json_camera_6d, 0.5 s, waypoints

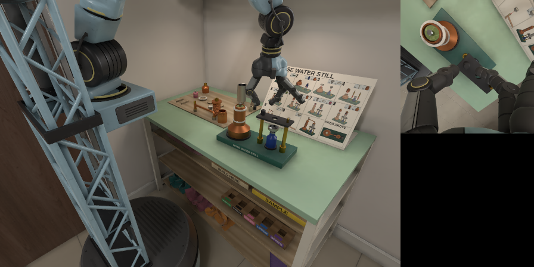R 245 -125 784, 9 75 65, 99 -4 -9, 32, tips 0 -28 176, 30 122 160, 0 27 177, -30 123 158. Base. Camera 1285, -5 -85 -52
{"arm": {"position": [0.245, -0.125, 0.784], "rotation": [0.038, -0.659, 0.751, 0.995, -0.045, -0.090], "gripper": 0.032, "thumb": [0.000, -0.028, 0.176], "index": [0.030, 0.122, 0.160], "middle": [0.000, 0.027, 0.177], "ring": [-0.030, 0.123, 0.158]}, "base": [0.000, 0.000, 0.000]}

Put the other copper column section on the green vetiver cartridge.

{"arm": {"position": [0.219, -0.149, 0.815], "rotation": [0.005, -0.641, 0.767, 0.996, -0.064, -0.059], "gripper": 0.055, "thumb": [0.000, -0.042, 0.176], "index": [0.030, 0.125, 0.157], "middle": [0.000, 0.040, 0.177], "ring": [-0.030, 0.125, 0.157]}, "base": [0.000, 0.000, 0.000]}
